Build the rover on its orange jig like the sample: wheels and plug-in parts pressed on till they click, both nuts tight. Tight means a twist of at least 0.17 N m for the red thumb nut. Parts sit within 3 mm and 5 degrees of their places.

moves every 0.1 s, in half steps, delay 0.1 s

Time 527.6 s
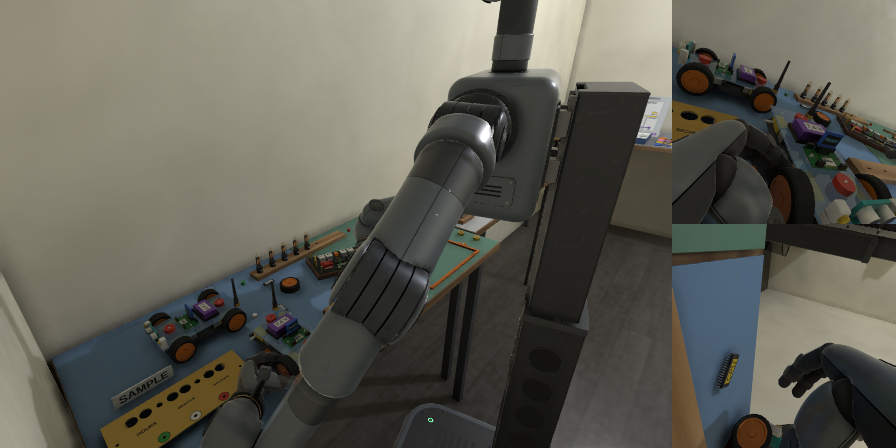C525 R509638439436544437571502429074t517501624i528592625m506592624r487540567e599592521 L470646390562547563573496432052t513492623i526424625m506423624r486457556e512558335

Lt505470496
L518508521503502499500t505471496i499511498
Lt505472496m500509498
Lt505472497
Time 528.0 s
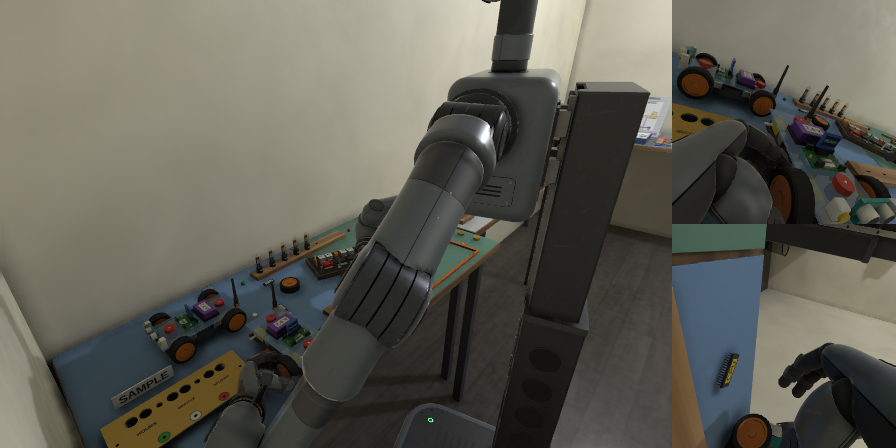C525 R509638439436544437571502429074t517501624i528592625m506592624r487540567e599592521 L470646390561546565573499432052t513492623i526423624m506423624r486457556e513559335

L517506518
L510504514
L505502508
L501500503
L497500501t505470496m500510498
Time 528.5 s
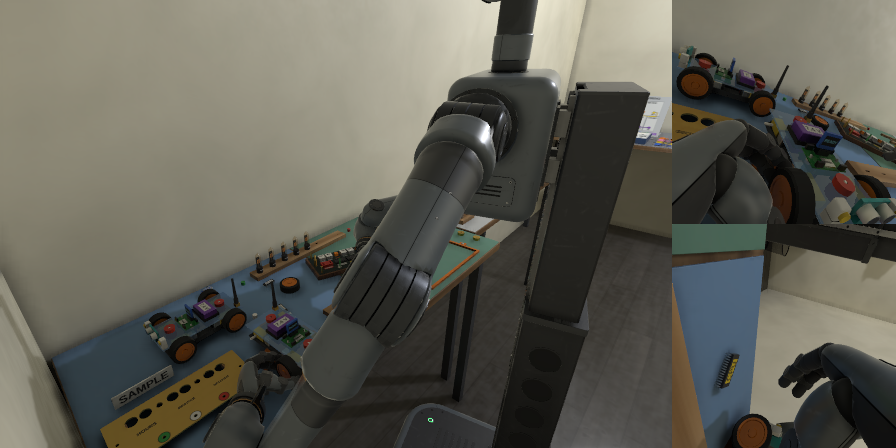C525 R510638439436544437571502429074t517501624i528592625m506592624r487540567e599592521 L470646390561545565573499432052t514492623i526423624m506423624r486457556e513559336

L497500501
hold
hold
Lt502485499i500506499m500506499
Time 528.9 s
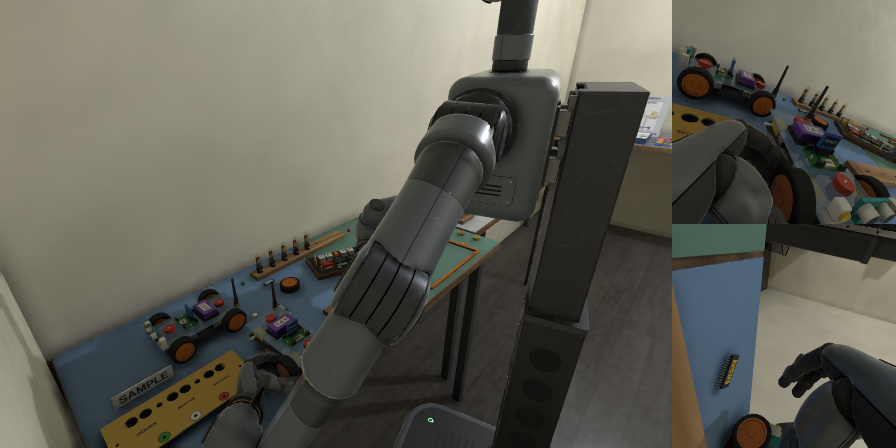C525 R510638439436544437571502429074t517501624i528592625m506592624r487540567e599592521 L470646390562545565573499431052t514491623i526423624m506423624r486457556e512560336

Lt499500500i500501500m500501500
Lt500501500i500499500m500499500
Lt500501500i500498500m500498500
Lt500501500i500498500m500498500
Lt500502500i500497500m500497500
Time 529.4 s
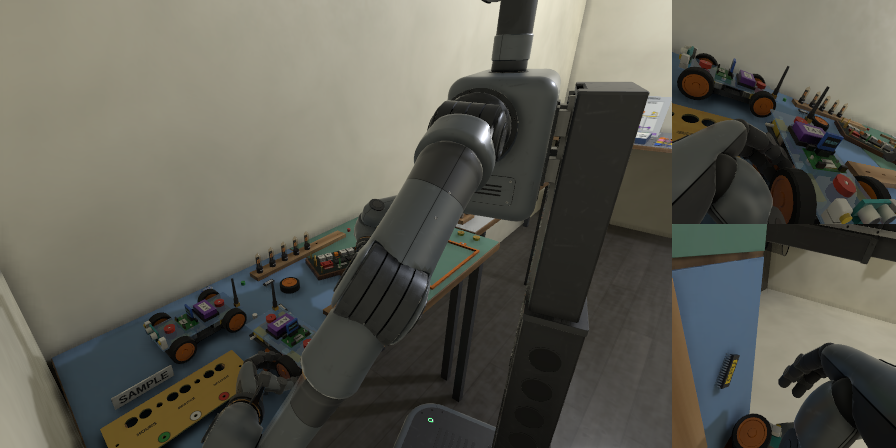C525 R510638439436544437571502429074t517501624i528592625m506592624r487540567e599592521 L470646390561545565573499432057t514494623i526421624m506421624r486457556e512560336

Lt502506500i501490500m500490500r500502504
Lt502507500i501488500m500488500r500501505
Lt502504500r500501505
Lt501499500r500501505
